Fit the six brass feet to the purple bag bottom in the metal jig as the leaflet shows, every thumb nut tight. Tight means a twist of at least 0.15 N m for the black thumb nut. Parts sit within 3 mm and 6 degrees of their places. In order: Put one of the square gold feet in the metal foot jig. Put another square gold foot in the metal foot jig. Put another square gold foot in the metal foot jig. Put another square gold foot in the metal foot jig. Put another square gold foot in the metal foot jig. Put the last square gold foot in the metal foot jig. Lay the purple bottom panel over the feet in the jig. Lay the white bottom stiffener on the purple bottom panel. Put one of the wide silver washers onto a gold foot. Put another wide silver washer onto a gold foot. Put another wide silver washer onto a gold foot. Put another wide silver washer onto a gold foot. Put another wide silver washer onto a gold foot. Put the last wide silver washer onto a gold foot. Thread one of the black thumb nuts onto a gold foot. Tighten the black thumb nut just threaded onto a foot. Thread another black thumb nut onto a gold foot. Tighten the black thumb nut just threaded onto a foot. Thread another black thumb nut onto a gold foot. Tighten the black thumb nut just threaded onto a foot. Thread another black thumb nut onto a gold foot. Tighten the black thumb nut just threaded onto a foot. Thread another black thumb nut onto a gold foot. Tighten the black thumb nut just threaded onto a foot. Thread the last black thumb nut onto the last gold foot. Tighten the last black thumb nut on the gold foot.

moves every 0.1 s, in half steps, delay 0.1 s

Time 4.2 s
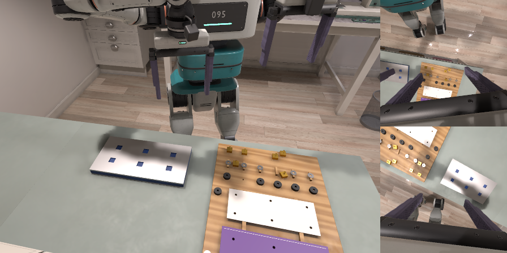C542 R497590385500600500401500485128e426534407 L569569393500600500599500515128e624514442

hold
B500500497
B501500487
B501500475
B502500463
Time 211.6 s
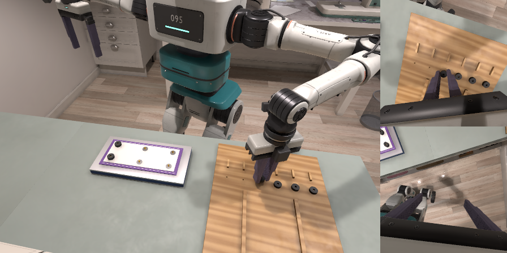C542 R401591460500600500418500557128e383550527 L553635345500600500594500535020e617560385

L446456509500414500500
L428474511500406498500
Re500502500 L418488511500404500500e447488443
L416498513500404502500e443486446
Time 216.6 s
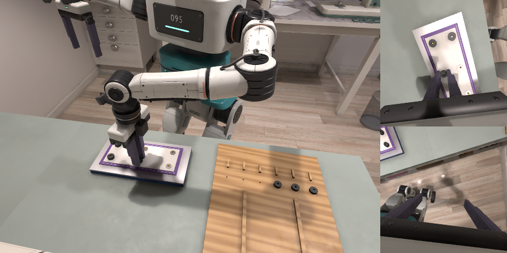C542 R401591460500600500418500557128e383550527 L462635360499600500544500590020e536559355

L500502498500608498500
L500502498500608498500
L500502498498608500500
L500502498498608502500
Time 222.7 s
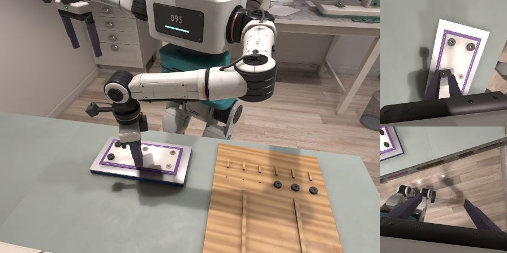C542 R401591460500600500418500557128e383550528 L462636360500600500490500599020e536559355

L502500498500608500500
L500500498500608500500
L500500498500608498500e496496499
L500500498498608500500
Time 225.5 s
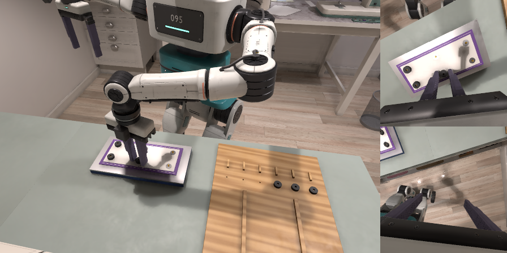C542 R401591460500600500418500557128e383550528 L462636360500600500597500476029e536560355

L500500500500392500500
L500500500500392500500
L500500500500392500500
L500500500500392500500e500496498
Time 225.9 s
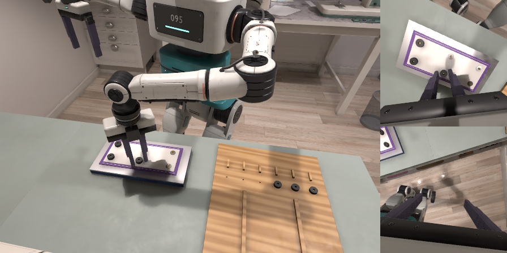C542 R401591460500600500418500557128e383550528 L462636360500600500588500547029e536560355

L500500500500392500500
L500500500500392500500
L500502500500392500500
L500500500500390500500
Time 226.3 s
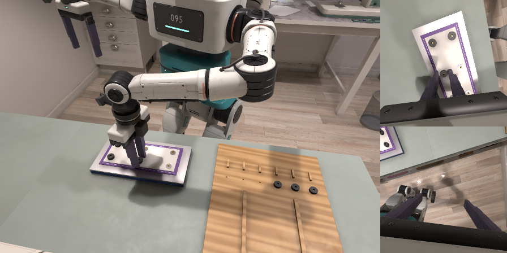C542 R401591460500600500418500557128e383550528 L462636360500600500525500597029e536560355

L500500500500390500500e500496498
L500500500500392500500
L500500500498392500500
L500500500498392500500
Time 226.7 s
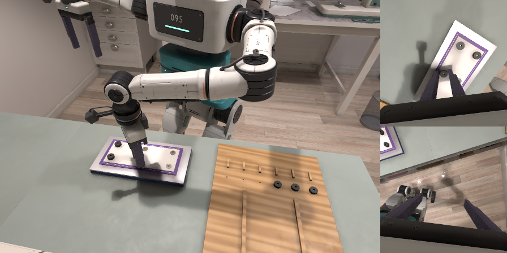C542 R401591460500600500418500557128e383550528 L462636360500600500444500583029e536559355

L500500500500392500500
L500500500500392500500e500494500
Re498506498 L500500500500392500500
L500500500500392500500
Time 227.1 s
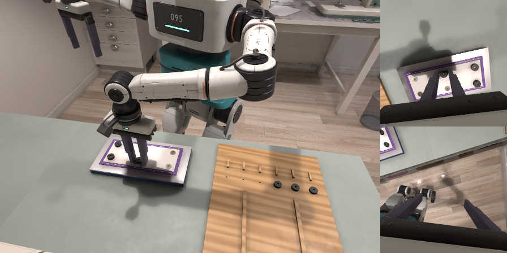C542 R401590460500600500418500557128e383549528 L462636360500600500401500515029e536559355

L500500500500392500500
L500498500500392500500e500494500
L500500500500398500471
L500500500500436500500
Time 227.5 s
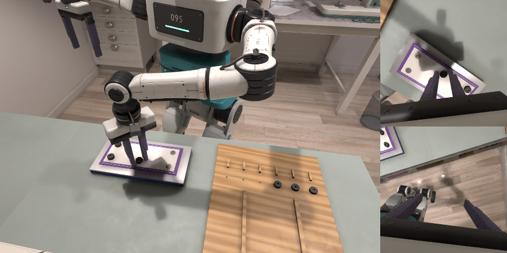C542 R401590460500600500418500557128e383550527 L462636360500600500422500437029e536559355

hold
hold
L500500500500500500500
hold
hold
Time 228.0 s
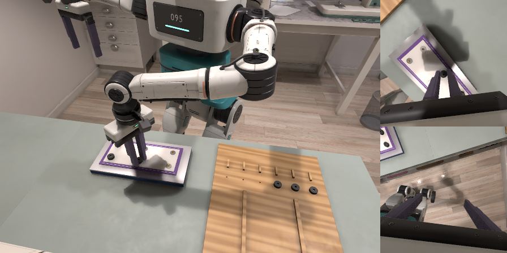C542 R401591460500600500418500557128e383550527 L462636360500600500435500424021e536559355

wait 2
L500500500500546500500
L500500500500594500500
L500500500500608500500
L500500500500608500500
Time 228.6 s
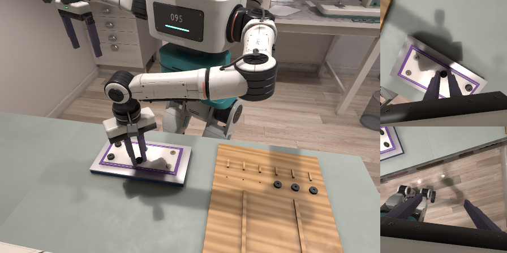C542 R401591460500600500418500557128e383550527 L462636360500600500408500460021e536559355

L500500500500608500500
L500500500500608500500
L500500500500608500500
L500500500500608500500e498496500
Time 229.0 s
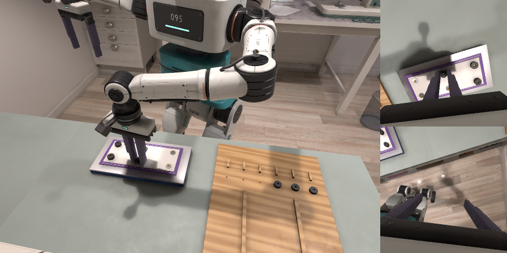C542 R401591460500600500418500557128e383550527 L462636360500600500414500550021e536560355

L500500500500610500500
L502500500500610500500
L502500500500608500500
L502500500500608500500
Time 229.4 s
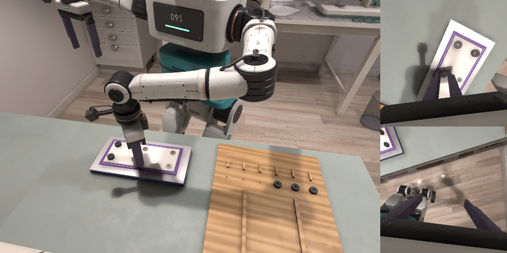C542 R401591460500600500418500557128e383550527 L462636360500600500470500595021e536559355

L502500498500608500500
L500500498500608500500
L500500498498608498500
L500500498498610500500
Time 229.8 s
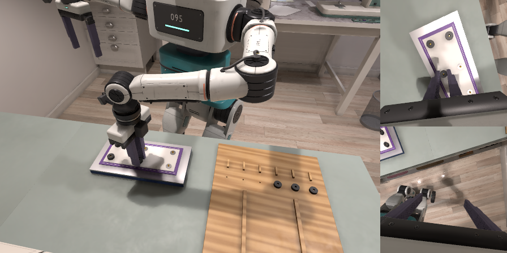C542 R401591460500600500418500557128e383550527 L462636360500600500559500581021e536560355

L500500498500610500500
L500500498500608500500
L500500498498608500500e498494500
L500500498500608500500
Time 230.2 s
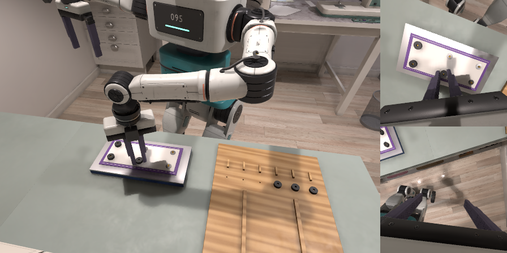C542 R401591460500600500418500557128e383550527 L462636360500600500599500510021e536560355

L500500498500608500500
L500500498500608500500
L500500498498608500500
L500500498498608502500
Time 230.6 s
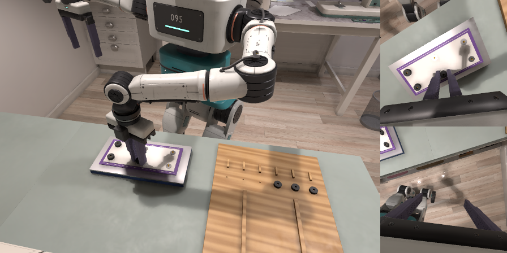C542 R401591460500600500418500557128e383550527 L462636360500600501581500441021e536560355

L500500498500610502500
L498500498500602500510
L498500500498562500508
L500500500498520500500
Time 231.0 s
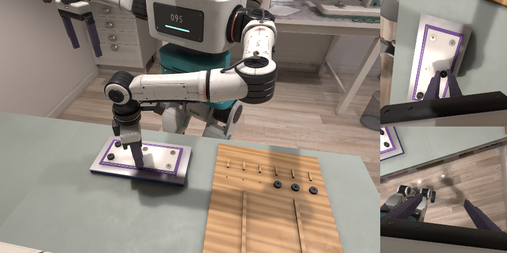C542 R401591460500600500418500557128e383550527 L462636360500600500515500401029e536561355

L500500500
L500500500500492500500
L500500500500454500500e498494500
L500500500500412500500
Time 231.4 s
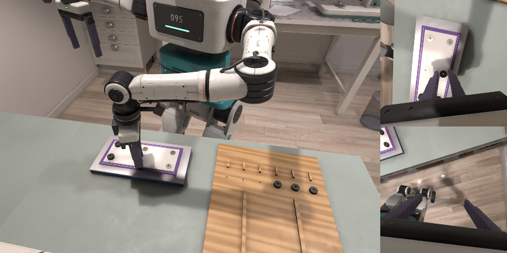C542 R401591460500600500418500557128e383550527 L462636360500600500521500402029e536561355

L498500502500394500500
L500500502500392500500
L500500500500392500500
L500500500500392500500
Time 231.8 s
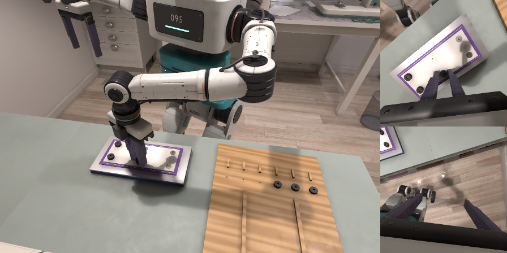C542 R401591460500600500418500557128e383550527 L462636360500600500585500447029e536560355

L500500500500392500500e500496498
L500500500500392500500
L500500500500392500500
L500502500500390500500
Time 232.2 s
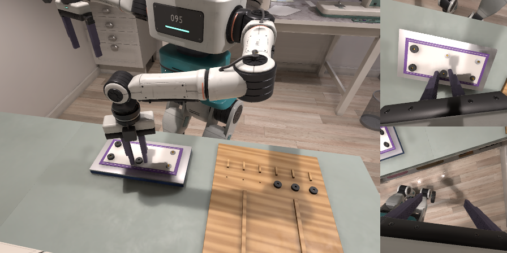C542 R401591460500600500418500557128e383550527 L462636360500600500593500537029e536560355

L500500500500390500500
L500500500500392502500
L500500500500392502500e502496498
L500500500500392500500
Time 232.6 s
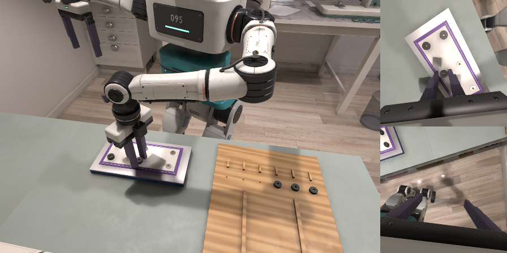C542 R401591460500600500418500557128e383550527 L462636360500600500544500590029e536560355

L500500500500392500500
L502500500500392500500
L500500500500392500500
L500500500500392500500e498496498
